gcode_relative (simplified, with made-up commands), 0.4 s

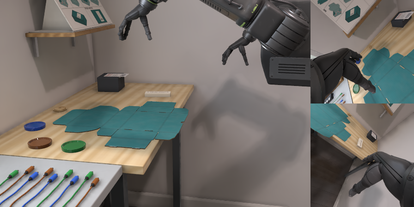R 291 -442 943, 0 0 -100, 100 0 0, 81, tips 13 -10 103, 18 89 104, 3 90 105, -11 90 102, -24 88 86. L 567 -18 1095, 0 0 -100, -100 0 0, 81, tips 13 10 103, 18 -89 104, 3 -90 105, -11 -90 102, -24 -88 86. Base. Camera 22 1154 1221, 37 -89 -28, -93 -37 -3

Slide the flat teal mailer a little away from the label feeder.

T1 G91 G1 X1.0 Y-3.6 Z-2.0 A0.2 B0.1 C0.0 S80.6
T2 G91 G1 X1.1 Y-4.2 Z-0.6 A0.2 B0.1 C0.0 S80.6
M100 (base) -0.3 1.3 -0.1
